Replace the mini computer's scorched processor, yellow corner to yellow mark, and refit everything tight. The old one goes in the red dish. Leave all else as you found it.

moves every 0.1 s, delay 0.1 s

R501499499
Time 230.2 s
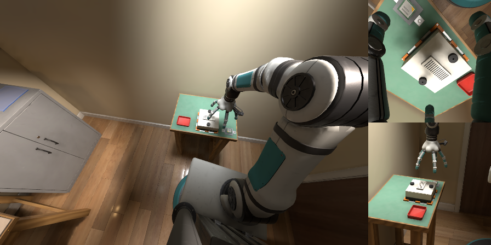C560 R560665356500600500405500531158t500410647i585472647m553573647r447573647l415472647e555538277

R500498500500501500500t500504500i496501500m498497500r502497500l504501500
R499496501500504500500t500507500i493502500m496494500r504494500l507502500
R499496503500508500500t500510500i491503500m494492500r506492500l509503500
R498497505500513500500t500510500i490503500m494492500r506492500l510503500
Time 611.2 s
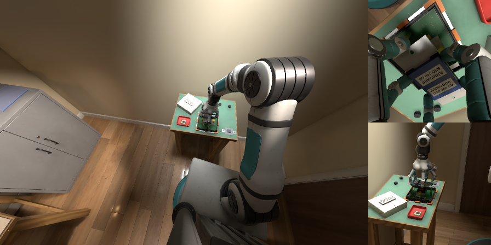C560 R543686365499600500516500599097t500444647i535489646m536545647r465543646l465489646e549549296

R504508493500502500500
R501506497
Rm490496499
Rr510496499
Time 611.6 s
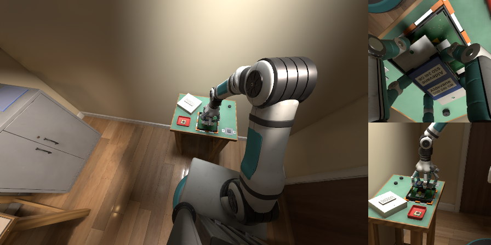C560 R544689362499600500519500598097t500444647i535489646m536545647r465543646l465489646e550549296

Rl512502496
R501499499
R501501499501499500500
R502502498
R502503498
R501503498l512501496
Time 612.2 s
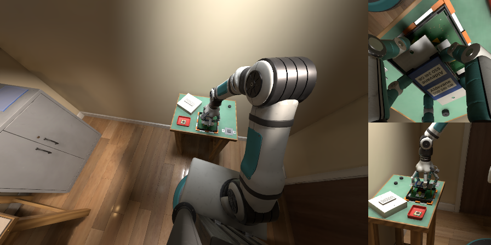C560 R545690362499600501518499598097t500444647i535489646m536545646r466543646l465489646e550550296

R500503499
R500503499
hold
hold
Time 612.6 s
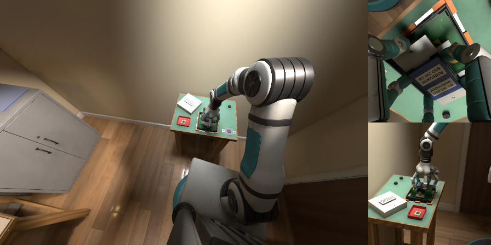C560 R545692362499600501518499598097t500444647i535489646m536545646r466543646l465489646e550550297

hold
R501500499m490497499
R501502499
R501503499
R500503499
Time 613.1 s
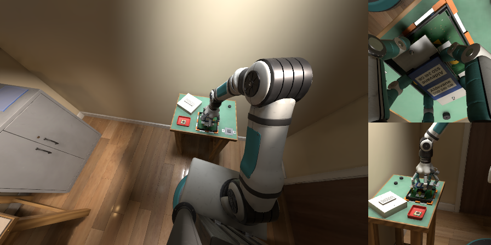C560 R545693362499600501518499598097t500444647i535489646m536545646r466543646l465489646e550551298

R500504499
R500504499
R501504498
R501504498
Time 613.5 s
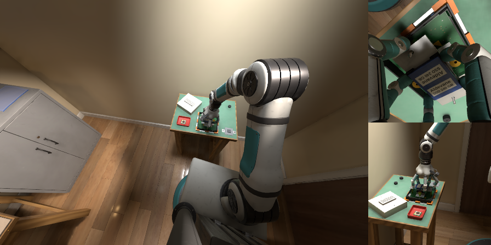C560 R545695362499600501518499598097t500444647i535489646m536545646r466543646l465489646e550552299

hold
R500500499
hold
hold
R501499499
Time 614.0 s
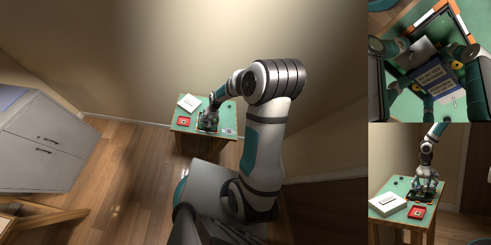C560 R545696362499600501518499598097t500444647i535489646m536546646r466543646l465489646e550553300

Rt500501500i494501498m495498500r505498500l506501498
Rt500501500i499500500m500500501r500500501l501500500
Rt500499500i501500500m500501500r500501500l499500500
Rm500501500r500501500
Rt500498500i501499500l499499500
R500498499t500498500m500501500r500501500
Rt500495500i505498500m502505500r498504500l495498500
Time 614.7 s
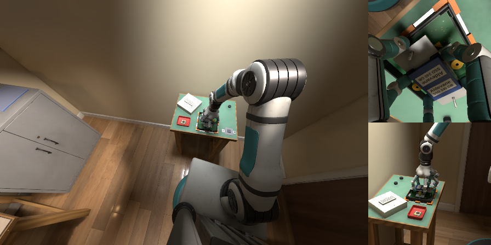C560 R545696362499600501518499598100t500443647i537489646m537547647r464545647l464489647e550553300

R501498499t500492500i511496500m504509500r496509500l489496500
Rt500490500i517494500m506511500r495512500l483494500
Rt500489500i521493500m506510500r495511500l479493500
Ri519493500l480494500
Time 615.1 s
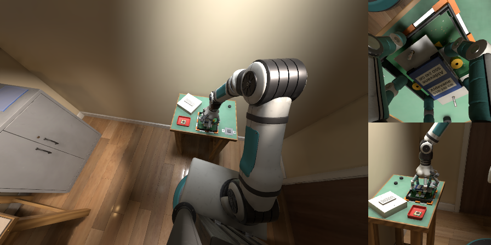C560 R545696362499600501518499598116t500435647i546485647m540554647r461552647l454485647e550552299

Rt500497500m501502500r499502500
Rm499500500
R500496499t500502500m498498500r501498500
R500489499t500502500
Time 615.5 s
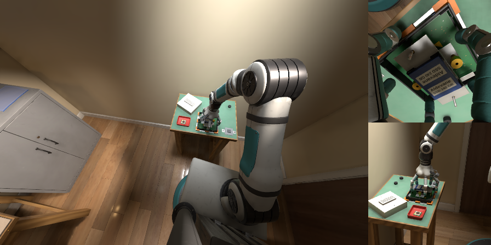C560 R545696362499600501518499598129t500428647i564479647m544560647r458558647l436479647e550552299

R500479500500498501500t500507500i497501500l502500500
R498470503500496501500t500510500i494502500m497497500r503496500l506502500
R492467511500491500500t500511500i491503500m496494500r505494500l509503500
R483472523500483499500i491503500m494492500r506492500l510503500
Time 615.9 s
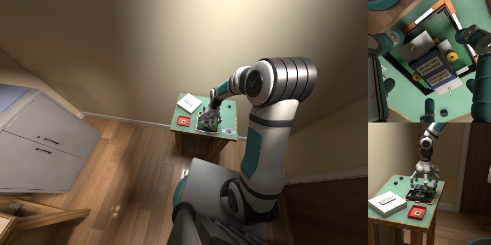C560 R544688363499600501515499599121t500435647i563479647m542558647r459556647l437479647e550549295

R476482532500476499500t500505500i495502500m493491500r506491500l504501500
R472491538500473500500t500503500i496502500m494492500r503496500l504501500
R472498540500473500500i498501500m497496500r503496500
R471503540500473500500t500498500m498497500
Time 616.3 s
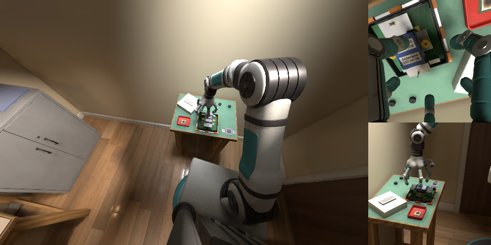C560 R536680374500600500489499599103t500443647i555482647m536549647r465548647l444482647e546552298

R471505540501473500500t500500499m500499500r500499500l501500500
R471506540501472500500t500504499i494502499m497495499r503496499l505502499
R472507539501473500500t500501500i499500500m500499500r500499500l501500500
R472507537501476501500
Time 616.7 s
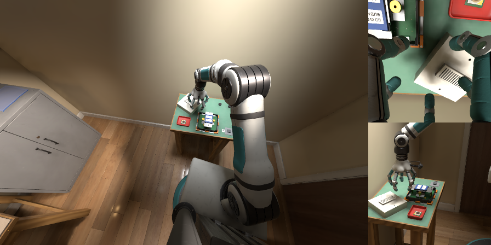C560 R522682393500600500446500584097t500444646i553483647m533545647r467545647l447483647e540564309

R476508531501481501500r499501500
R484509522501489500500m500501500r500501500
R492508512501496500500
R497503504i501500500
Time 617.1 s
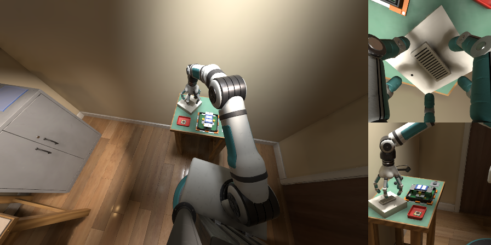C560 R512686407500600500425500566096t500444647i552483647m533545647r467545647l447483647e535579317

R499500500
R500499499500500500500
hold
hold
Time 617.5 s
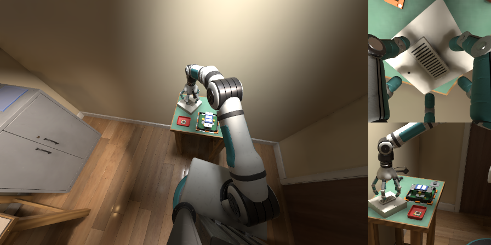C560 R511687408500600500424500565096t500444647i553483647m533545647r467545647l447483647e534581318

R501505499
R501512498
R501518498
R501519499
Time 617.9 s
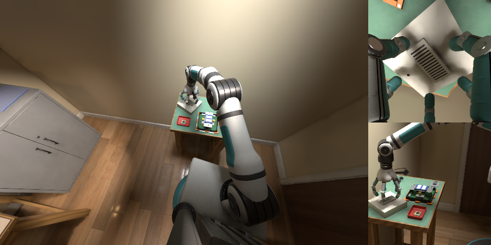C560 R511689408500600500424500565096t500444647i553483647m533545647r467545647l447483647e534583319

R501516499
R501511499
hold
R500500499
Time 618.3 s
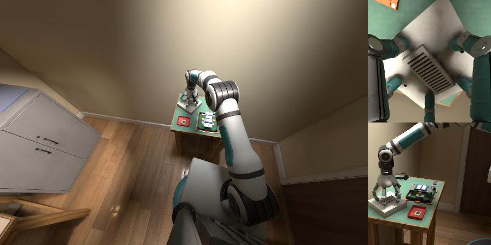C560 R511697408500600500424500565096t500444647i553483647m533545647r467545647l447483647e534587320

Rl499500500
Rt500504500i497501500m498497500r502497500l503502500
Rt500507500i493502500m496494500r504494500l507503500
Rt500510500i490503500m494492500r506492500l510504500
Rt500511500i489504500m493491500r507491500l511504500
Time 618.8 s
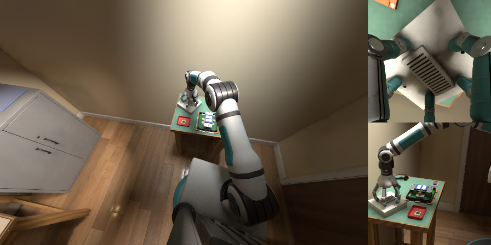C560 R511698408500600500424500565093t500445647i552483647m532544647r468544647l448483647e534587321

Rt500511500i488504500m493490500r507490500l512504500
Rt500500499i488504500m493490500r500501500l512504500
Ri488504500m500501500r499502500l512504500
Rt500498499i489503500m501502499l511503500
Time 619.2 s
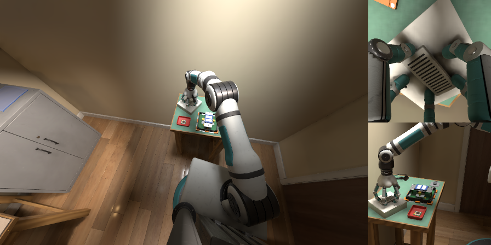C560 R511698408500600500424500565074t500454647i538488647m526535647r473536647l462488647e534587321

Ri489503500l511503500
Ri489504500l511504500
Ri488504500l512504500
Rt500502500i496501498m497497499r503497499l504501498
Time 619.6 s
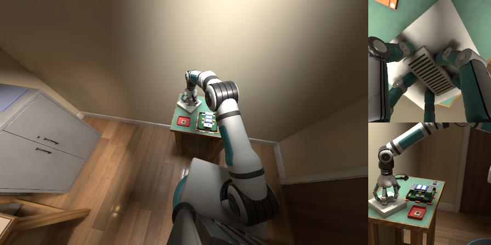C560 R511698408500600500424500565078t500452646i526492647m527537647r472538647l473492647e534587321

Rt500507499i490502494m493491498r507490498l510502494
Rt500512497i483504489m489485495r511484495l517504489
Rt500512497i481505490m488485495r512484495l519505490
Rm489488495r511489495
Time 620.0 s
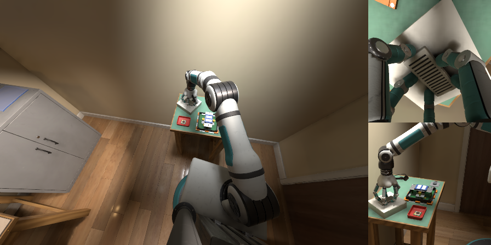C560 R511698408500600500424500565069t500456646i525493647m526532646r474533646l474493647e534587321

Ri482503491m489492496r511492496l518503491
Ri482502491m488492496l518502491
Rr512493496l519501491
Ri482501491
hold
Rm487493496r513494496l518500492
hold
R501497499i482500492
R501492499
R502484497500499500500m486494496r514494496l519499492
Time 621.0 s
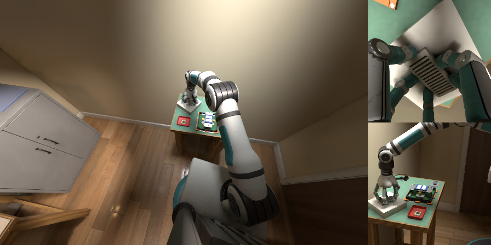C560 R511698408500600500424500565065t500458645i525494646m525530645r474531646l475494646e534587320

R504475494500498500500i481499491r514495496
R510470487500495500500
R518468478500492500500
R524472470500489500500r515495496l519498492
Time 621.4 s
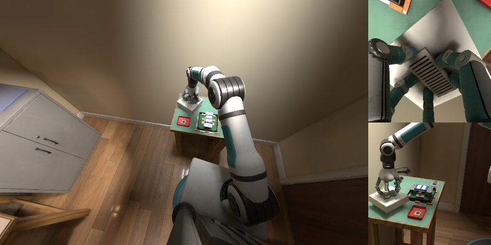C560 R514688405500600500421500561065t500458645i525494646m525530645r475531646l474493646e535579317

R528477466500487500500
R529482463500486500500i481498492m485495496
R530485463500487500500
R530486462499487500500
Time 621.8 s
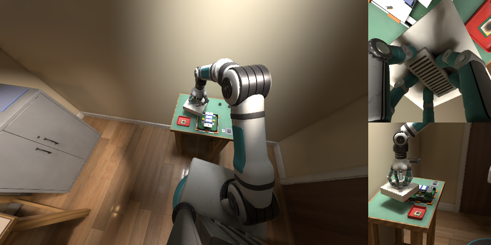C560 R526679391500600501411499545065t500458645i525493646m525530645r475531646l475493646e541562307

R531487462499487500500i481498491r516496496l519497491
R531488462500487500500
R531491462500488500500
R526497467499490500500i480497491m484496496r516497496
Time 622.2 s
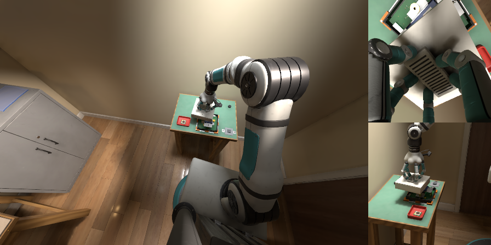C560 R539675375499600501404499527065t500458645i525493646m525530645r475531646l475493646e547550296

R520507474499493500500
R513514484499496499500
R506516493m483496496r517497496l520496492
R502513498
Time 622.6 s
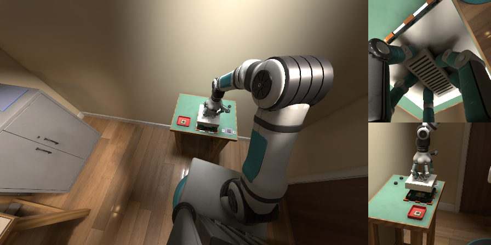C560 R546678366500600499402500518065t500458645i525493646m525530645r475531646l475493646e551546291

hold
hold
hold
Ri480496491m482497495l520495491
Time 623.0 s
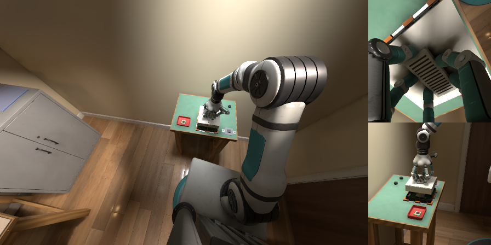C560 R546681366500600499402500518065t500458646i525493646m525530645r475531646l475492646e551547293

R500499499
R502500499501500501500
R503502499
R503503499501499500500
R502504498
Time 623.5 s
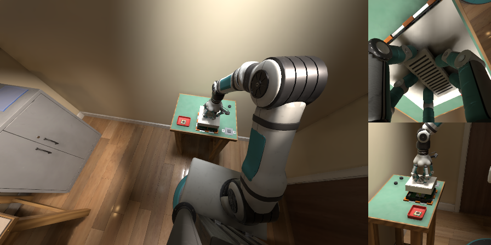C560 R547682366499600500402499518065t500458646i525493646m525530645r475531646l475492646e551547293

R501504498
R501504499
R501504499
R501504499
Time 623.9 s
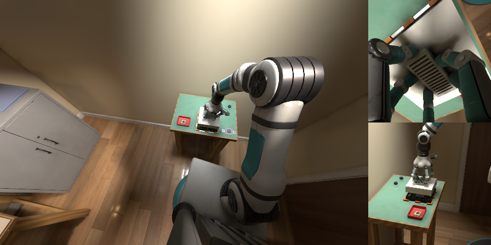C560 R547684366500600500402500517065t500458646i525493646m525530645r475531646l475492646e551548295

R500504499
R500504499
R501504499
R501504498
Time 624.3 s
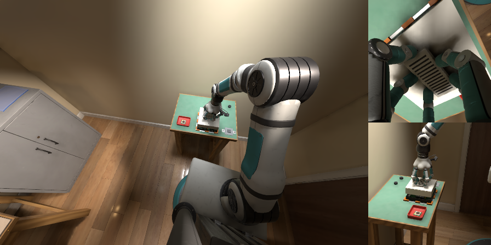C560 R547686366500600500402500517065t500458646i525493646m525530645r475531646l475492646e551549296

R501504499
R500504499
R500504499
R500504499
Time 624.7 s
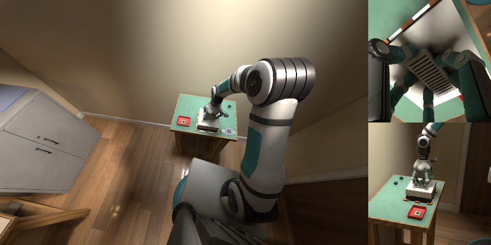C560 R547689366500600500402500517065t500458646i525493646m525530645r475531646l475492646e551551297

R500504499
R501503499
hold
R500500499
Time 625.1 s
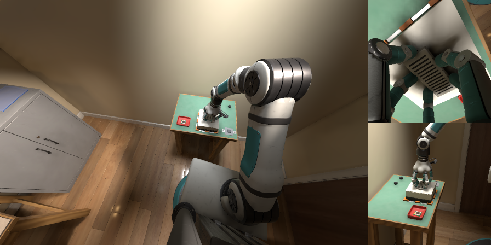C560 R547691366500600500402500517065t500457646i525492646m525530645r475531646l475492647e551552299

hold
hold
R501498499
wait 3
R500500499t500506498i488498495m493496498r507496498l512498495
Rt500501500i498500500m498500500r502500500l502500500
Rt500499500i501500500m500501500r500501500l499500500
hold
R500499499t500499500i501499500m500502500r500502500l499499500
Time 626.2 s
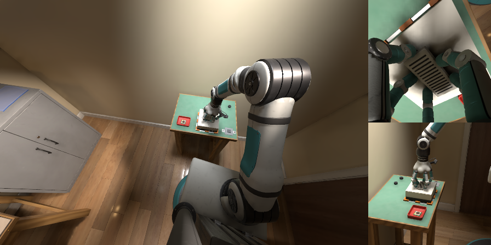C560 R547691366500600500402500517068t500456646i526493647m527530645r473531646l473492647e551552299

hold
Rt500496500i504498500m501505500r498505500l496498500
Rt500491500i511495499m503510500r496510500l489495499
Rt500488500i520492499m506515500r494514500l482493499
Rt500488501i521493500m507514501r494512501l480493500
Ri518494501m504508501r496507501l483494501
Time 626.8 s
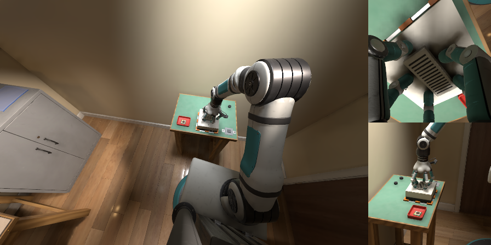C560 R547691366500600500402500517080t500449646i533490646m528536646r471537646l467489646e551552299

Rt500497500m501502500r499502500l489497500
R501497499t500501500m499499500
R501491499i503499500r501499500
R502485499i498501499m499499500r501499500l502501500
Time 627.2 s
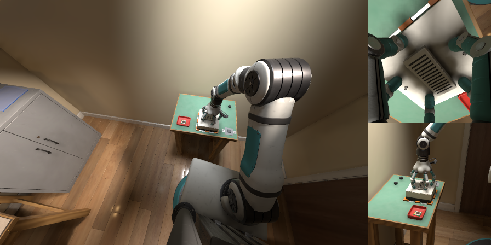C560 R547691366500600500402500517099t500441646i553483647m533546646r467546647l448483647e551552299

R506483503t500504500i494502499m497496500r503496500l506502500
R513487509500499500500t500508500i491503500m495493500r505494500l509503500
R524495518500495500500t500510500i489503500m494491500r506492500l511503500
R534502526500492500500t500511500i489503500m493491500r507491500l511503500
